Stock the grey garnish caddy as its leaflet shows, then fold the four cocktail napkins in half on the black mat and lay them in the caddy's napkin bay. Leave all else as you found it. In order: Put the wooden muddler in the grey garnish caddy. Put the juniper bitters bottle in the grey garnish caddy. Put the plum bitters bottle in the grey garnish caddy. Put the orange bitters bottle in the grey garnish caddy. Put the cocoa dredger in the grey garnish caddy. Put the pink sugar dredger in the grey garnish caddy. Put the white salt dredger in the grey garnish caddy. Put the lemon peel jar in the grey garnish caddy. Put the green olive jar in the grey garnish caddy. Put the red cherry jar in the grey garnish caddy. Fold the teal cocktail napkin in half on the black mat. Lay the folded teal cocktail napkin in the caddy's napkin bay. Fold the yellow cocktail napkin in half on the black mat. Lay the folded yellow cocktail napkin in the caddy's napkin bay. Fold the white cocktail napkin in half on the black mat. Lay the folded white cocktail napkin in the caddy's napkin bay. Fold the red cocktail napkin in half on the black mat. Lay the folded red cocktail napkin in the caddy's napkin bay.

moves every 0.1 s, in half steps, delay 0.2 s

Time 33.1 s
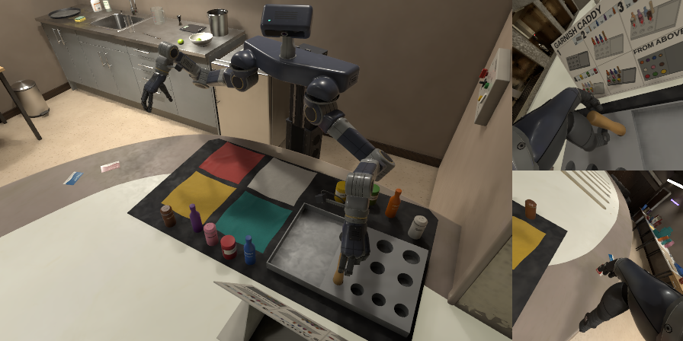C543 R384685562500600500432500426096t515488623i521606624m504606625r487607622l472604602e422689632 L561713378498600498513502599050t515487625i524422626m507423625r490459560l479460554e604695465

Lr500500502
Ll500500502
Lr500501501l500500502
Lr500501501
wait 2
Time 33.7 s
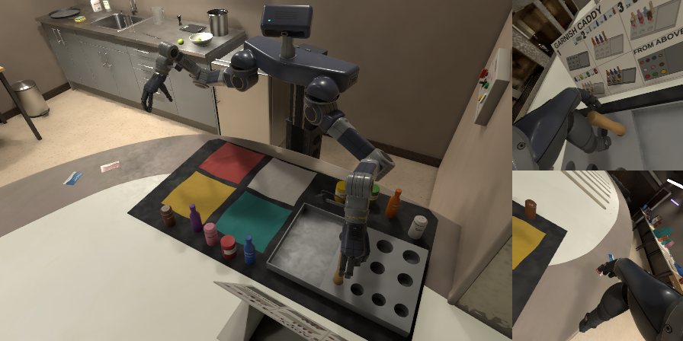C543 R384685562500600500432500426096t515488623i521606624m504606625r487607622l472604602e422689632 L561713377498600498513502599061t515491624i523415626m507416625r491460565l478461559e604695465

L502484502
L502466502
L500446502502500498500
L495434503
L480432508502502498500
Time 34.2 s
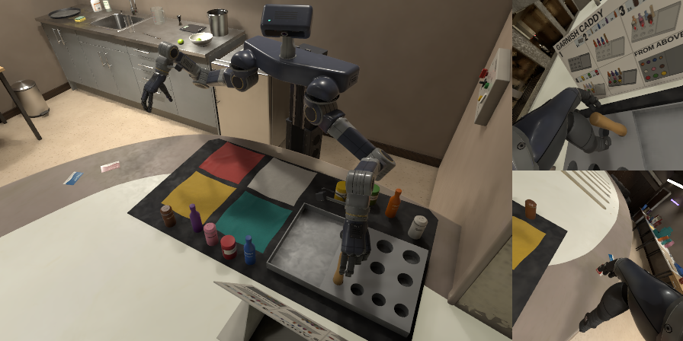C543 R384685562500600500432500426096t515488623i521606624m504606625r487607622l472604602e422689632 L561710377498600498513502599061t515491624i523415626m507416625r491460566l478461559e604693464

L463442513500504498500e488458477
L441466521500508498500
L423492528500512498500
L417506529500514500500
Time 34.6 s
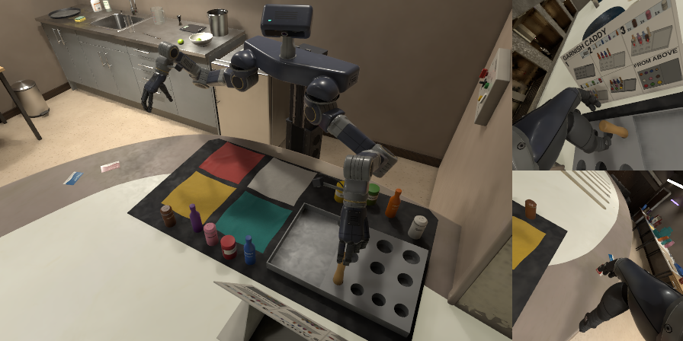C543 R384685562500600500432500426096t515488623i521606624m504606625r487607622l472604602e422689632 L555695379499600500515500599061t515491624i523415626m507416625r491460566l478461559e601683458

L417508529500514500500
L417506529500514500500e471500482
L417506531500514500500e469498482
L417506531500512502500e465500481
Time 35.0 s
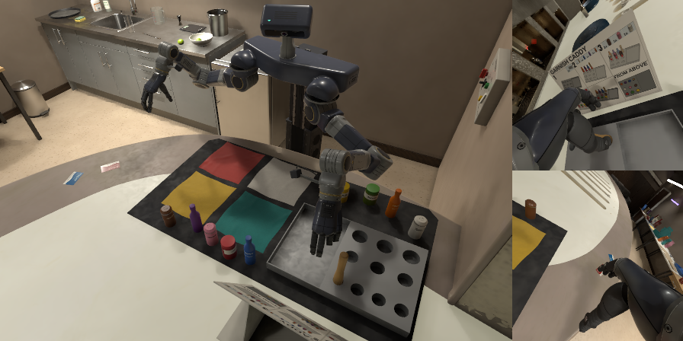C543 R384685562500600500432500426096t515488623i521606624m504606625r487607622l472604602e422689632 L537696385500600500526500597061t515491624i523415626m507416625r491460566l478461559e595685454

L417508529502512502500e463500481
L417506529500514500500
L417506529500514500500
L417506529500512500500
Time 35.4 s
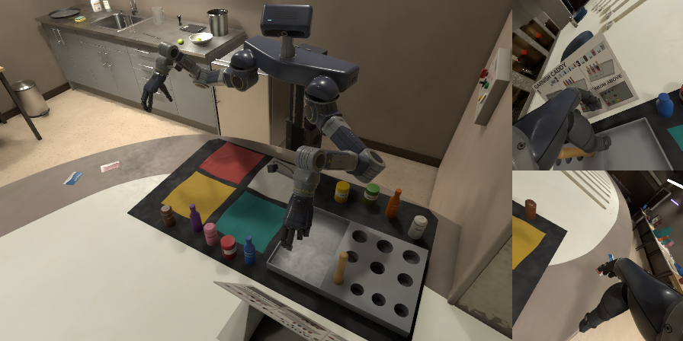C543 R384685562500600500432500426096t515488623i521606624m504606625r487607622l472604602e422689632 L518698392500600500535500594061t515491624i523415626m507416625r491460566l478461559e586684450

L419508530500512500500
L421516528500514502500e457502488
L428530525500514502500
L450552519500510500500
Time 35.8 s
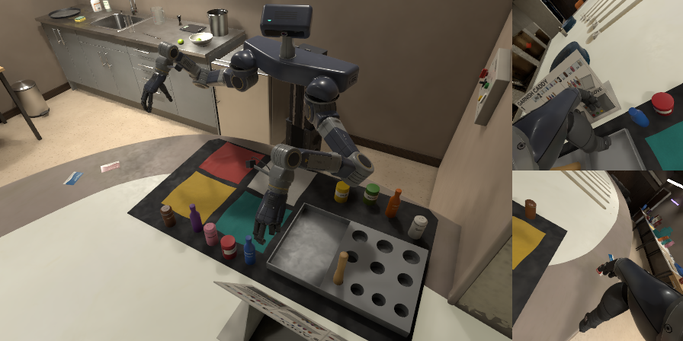C543 R384685562500600500432500426096t515488623i521606624m504606625r487607622l472604602e422689632 L502699397500600500543500590061t515491624i523415626m507416625r491460566l478461559e578684447

L473572511
L491578504
L500576502e507540516
L504564503e510532514
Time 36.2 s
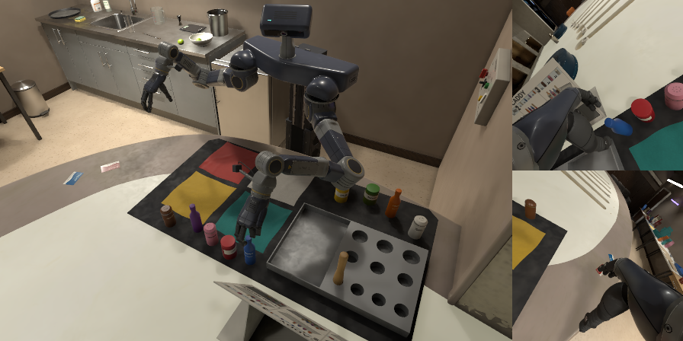C543 R384685562500600500432500426096t515488623i521606624m504606625r487607622l472604602e423689632 L490710401500600500549500587061t515491624i523415626m507416625r491460566l478461559e572689447

L504552503e506526511
L502540502
L502528500
L502514500
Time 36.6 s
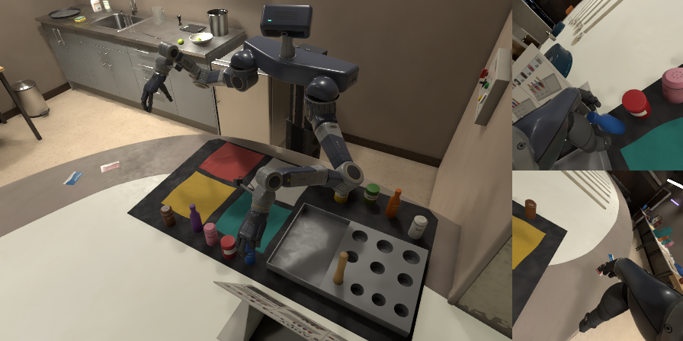C543 R384685562500600500432500426096t515488623i521606624m504606625r487607622l472604602e422689632 L490726401500600500549500587061t515491624i523415626m507416625r491460566l478461559e574698450

hold
hold
hold
hold
L502498500
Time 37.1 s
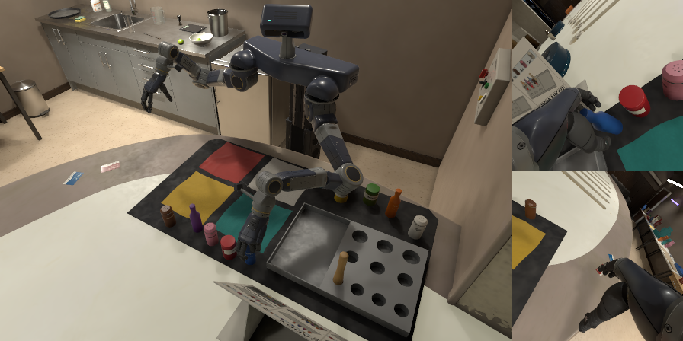C543 R384685562500600500432500426096t515488623i521606624m504606625r487607622l472604602e422689632 L490729401500600500549500587061t515491624i523415626m507416625r491460566l478461559e574699451

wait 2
Lt500495500i500503500m499504500
Li500504500m499505500
Lt500495500i500504500m500505500
Lt500496500i500504500m500505500
Lt500496500i500505500m500505500
Lt500496500i500505500m500505500
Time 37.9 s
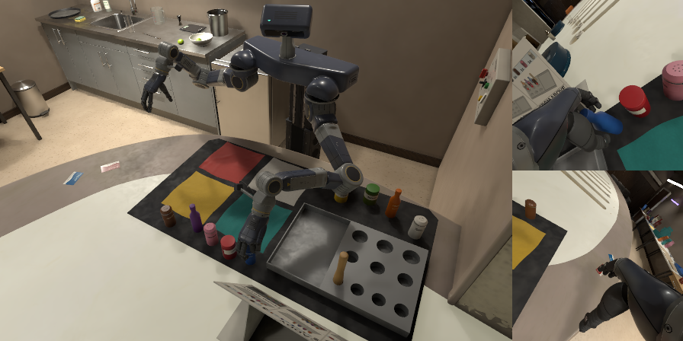C543 R384685562500600500432500426096t515488623i521606624m504606625r487607622l472604602e422689632 L490729401500600500549500587051t515486624i523419626m506421625r491460566l478461559e574699451

Lt500496500i500506500m500505500
Lt500496500i500506500m500505500
Lt500496500i500506500m500505500
Lt500496500i500506500m500505500
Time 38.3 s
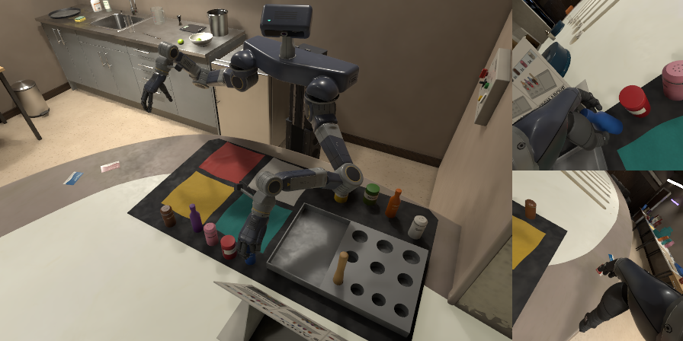C543 R384685562500600500432500426096t515488623i521606624m504606625r487607622l472604602e422689632 L490729401500600500549500587040t515481624i523426626m506427625r491460566l478461559e574699451

Lt500499500i500506500m500505500
Li500502499m501500500
Lt501491499i500504499m500502499l500500499
Lt501482496i499507498m500505498r500500497l501500497
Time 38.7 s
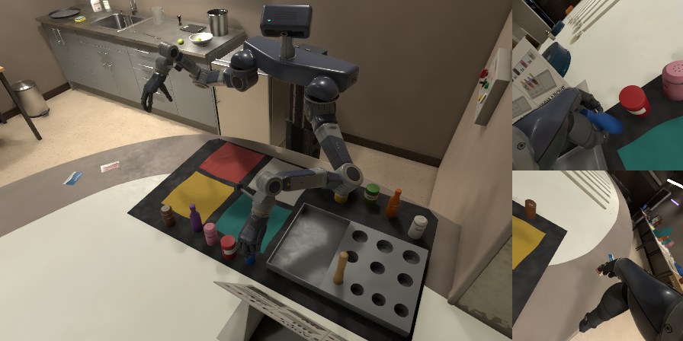C543 R384685562500600500432500426096t515488623i521606624m504606625r487607622l472604602e422689632 L490729401500600500549500587034t515480625i524432626m506432625r491460566l478461559e574699451

Lt502478495i499510498m499508497
Lt502480495i499511497m499509497r500500497l501499497
Lt502480495i498513497m499510497r500500497l500500498
Ll500500498
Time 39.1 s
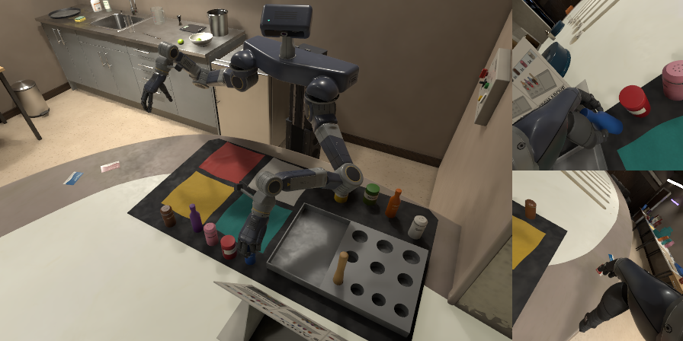C543 R384685562500600500432500426096t515488623i521606624m504606625r487607622l472604602e422689632 L490729401500600500549500587031t515477624i524431626m506432625r491460563l479461557e574699451

Lr499500497l500500498
L504496501
L504482501i499512497r500499497l500499498
L502466500
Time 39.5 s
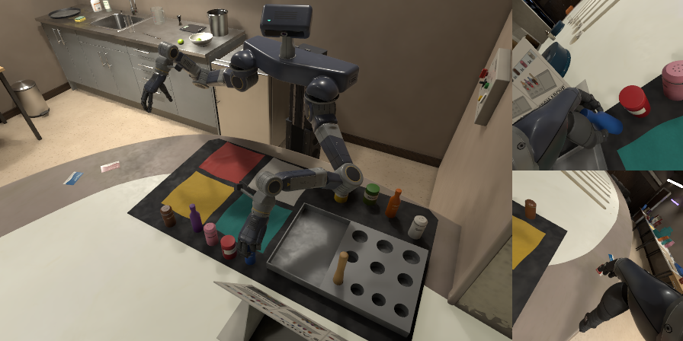C543 R384685562500600500432500426096t515488623i521606624m504606625r487607622l472604602e422689632 L490729401500600500549500587031t515478624i523432626m505433625r490460560l479460554e574699451

L500446502
L502428502r500499499l500499499e493460482
L506414501e493450480
L513410498e495450483
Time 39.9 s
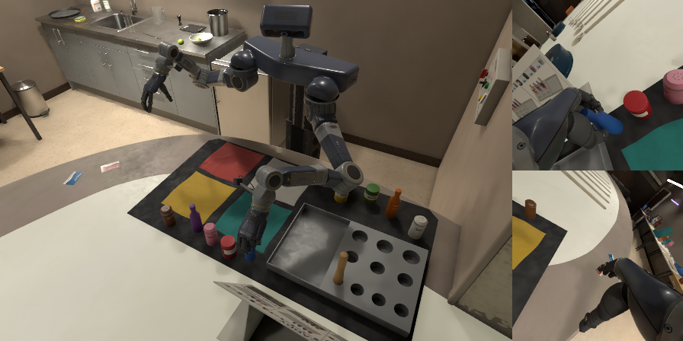C543 R384685562500600500432500426096t515488623i521606624m504606625r487607622l472604602e422689632 L490720401500600500549500587030t515478624i524432626m505433625r491459557l479459552e574696450

L528416491500498500500r499499499e504456489
L545424486500496500500e517462495
L563436479500494500500e526472501
L574450475502492500500e534474504
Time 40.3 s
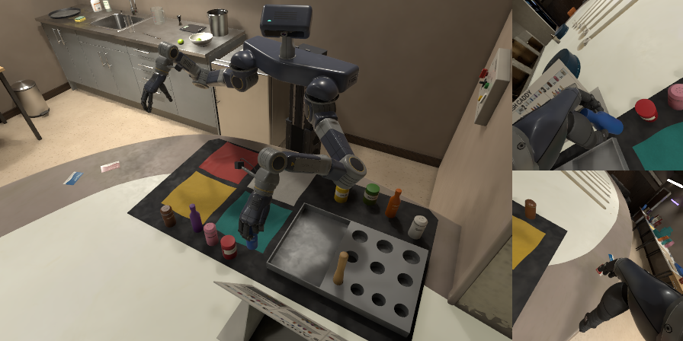C543 R384685562500600500432500426096t515488623i521606624m504606625r487607622l472604602e422689632 L495700399500600500548500588030t515478624i524432626m505433625r490458556l478458551e575684446

L578458474502492500500
L578458474500492500500
L578458474500492500500
L580460474500494500500
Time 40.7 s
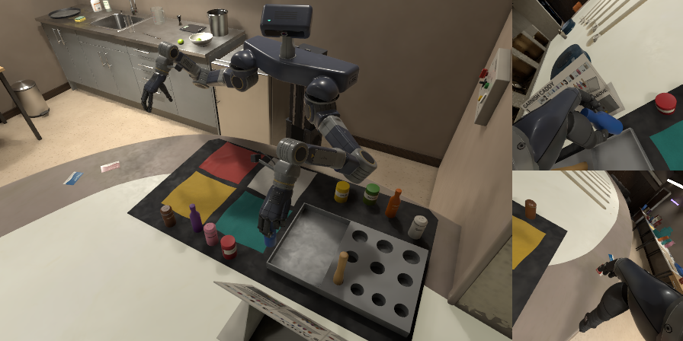C543 R384685562500600500432500426096t515488623i521606624m504606625r487607622l472604602e422689632 L511690393500600500543500590030t515478624i524432626m505433625r490458556l478458551e583680448

L580460474498494500500e531478510
L580460474498492500500e532476512
L580464474500492500500e526480511
L582470473500492500500e524480511
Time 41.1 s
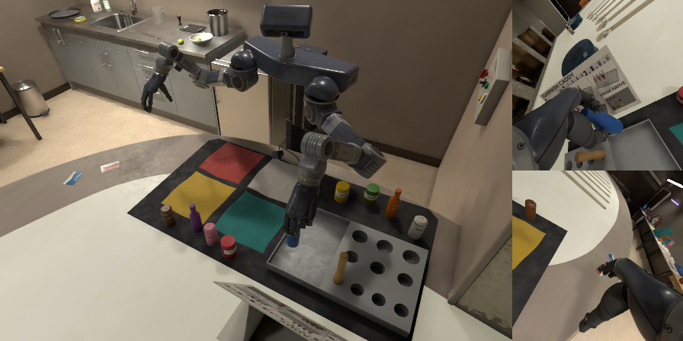C543 R384685562500600500432500426096t515488623i521606624m504606625r487607622l472604602e422689632 L529682387500600500538500593030t515478624i524432626m505433625r490458556l478458551e590675450

L585476471500494500500e526484513
L585482471500494500500e522488512
L587488472e520492512
L587494472500496500500e520490512
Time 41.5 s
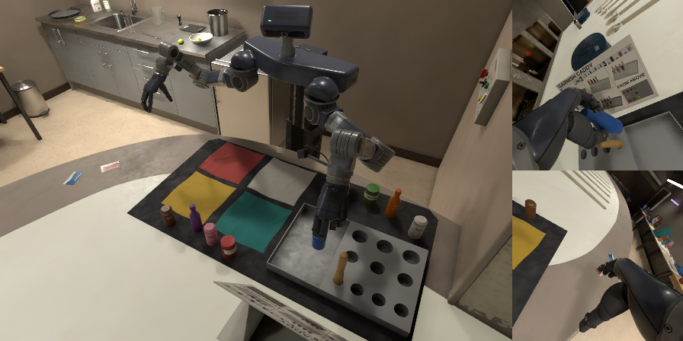C543 R384685562500600500432500426096t515488623i521606624m504606625r487607622l472604602e422689632 L545678381500600500534500594030t515478624i524432626m505433625r490458556l478458551e595673452

L586498474500494500500
L584498473500494500500
L580514474500496500500
L567534478500496500500
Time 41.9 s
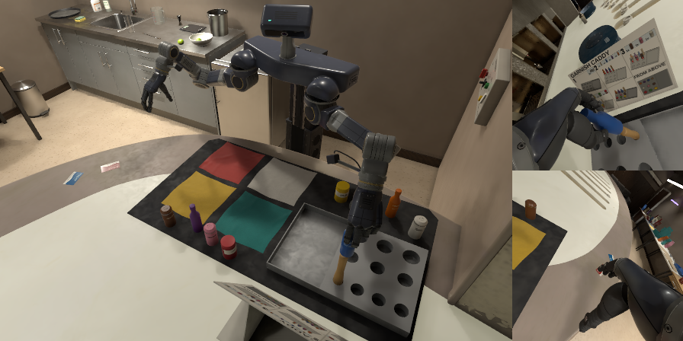C543 R384685562500600500432500426096t515488623i521606624m504606625r487607622l472604602e422689632 L566677374499600501530499595030t515478624i524432626m505433625r490458556l478458551e600670455

L541560487
L517580497e515550517
L504588503
L499586504
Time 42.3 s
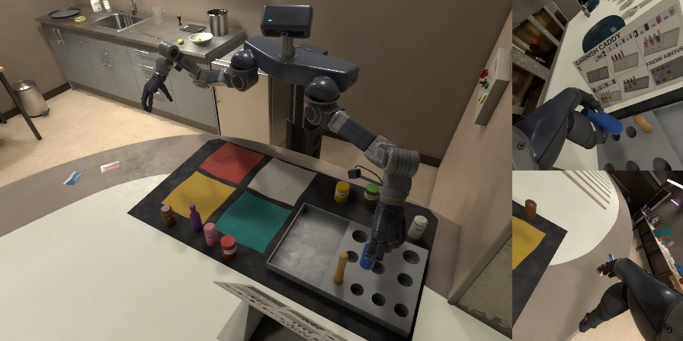C543 R384685562500600500432500426096t515488623i521606624m504606625r487607622l472604602e422689632 L575687370499600501528499596030t515478624i524432626m505433625r490458556l478458551e601674457

L499582504
L499576504
L499564504i498513497m501509497r500499499l500500499
L502552502e500526512
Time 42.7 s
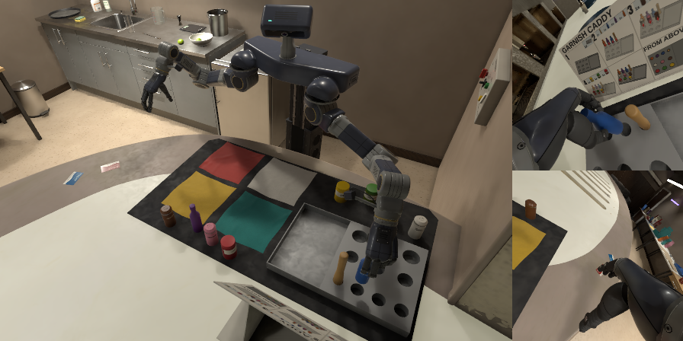C543 R384685562500600500432500426096t515488623i521606624m504606625r487607622l472604602e422689632 L575706370499600501528499596030t515478624i524432626m505433625r490458556l478458551e603687461

L502538502e502514509
L499526504
L499512504
hold
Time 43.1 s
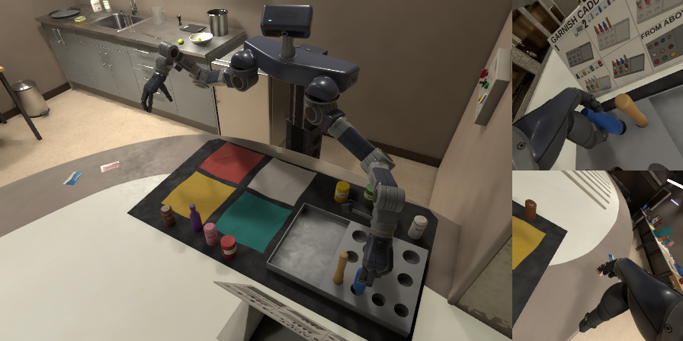C543 R384685562500600500432500426096t515488623i521606624m504606625r487607622l472604602e422689632 L575718370499600501528499596030t515478624i524432626m507433625r490457555l478458551e603694464

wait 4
L499496504
hold
hold
hold
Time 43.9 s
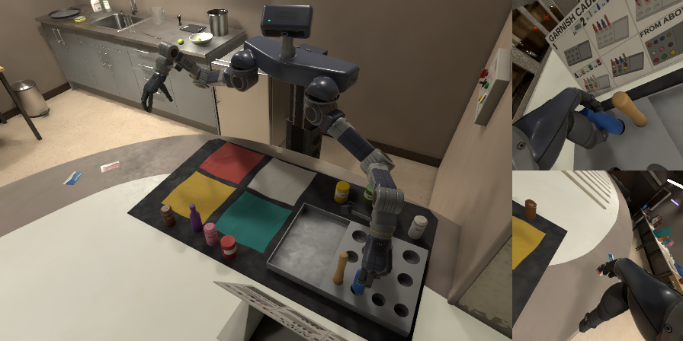C543 R384685562500600500432500426096t515488623i521606624m504606625r487607622l472604602e422689632 L575718370499600501528499596030t515478624i524432626m507433625r490457555l478458551e603695464

L500498502
L498500502
L496502499
L498506502
L500508502
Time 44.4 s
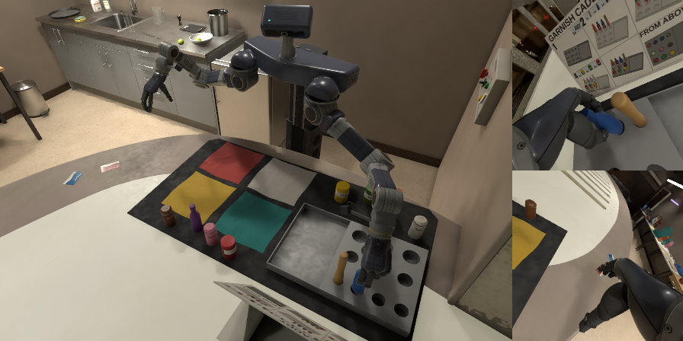C543 R384685562500600500432500426096t515488623i521606624m504606625r487607622l472604602e422689632 L575719370499600501528499596030t515478624i524432626m507433625r490457555l478458551e603695464

L502508502
L502508502
L501508504
L501508504
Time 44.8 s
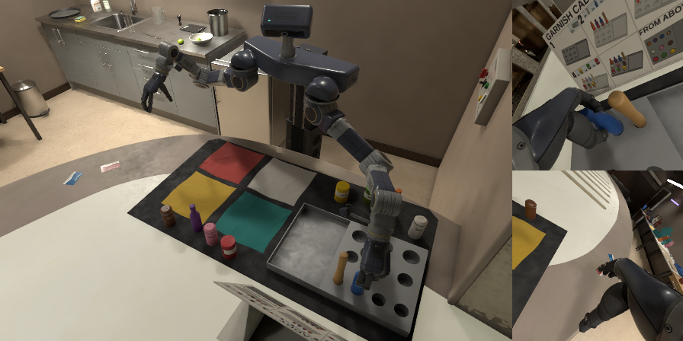C543 R384685562500600500432500426096t515488623i521606624m504606625r487607622l472604602e422689632 L574721370499600501528499596030t515478624i524432626m507433625r490457555l478458551e603696464

L500508502
L500508502
L500508502
L502508502t503479495i497513496
